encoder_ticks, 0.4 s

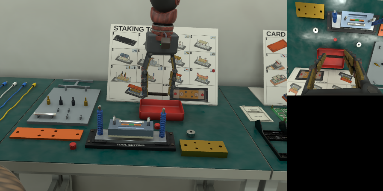R joints 15 42 24 61 0 54 -35, 733 -186 912, -2 1 -100, -33 94 1, 69. Torso joints 258. Camera -103 -321 1246, 90 20 -39, 23 -97 4
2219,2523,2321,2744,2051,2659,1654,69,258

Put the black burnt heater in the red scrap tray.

2217,2643,2281,2633,2051,2680,1655,65,258
